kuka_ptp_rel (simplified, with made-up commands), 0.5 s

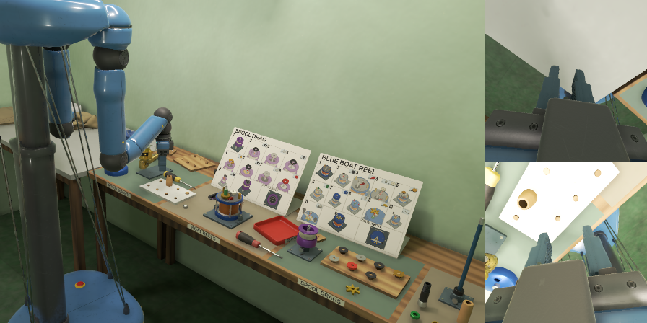R joints -20 -6 120 0 -114 51, 365 -112 137, 0 0 -100, -52 -85 0, 45. L joints 65 -6 118 0 -112 -26, 209 492 129, 0 0 -100, 63 -77 0, 21. Torso joints 749. Base. Camera -657 -1527 862, 68 63 -36, 70 -71 8

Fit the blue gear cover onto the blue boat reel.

R: PTP_REL {A1 0.48, A2 0.02, A3 -0.15, A4 0.15, A5 0.11, A6 -0.42}
L: PTP_REL {A1 -0.38, A2 -0.21, A3 0.36, A4 -0.12, A5 -0.07, A6 0.34}
SET_base({forward -28.4, left 31.7, turn_left 7.42})
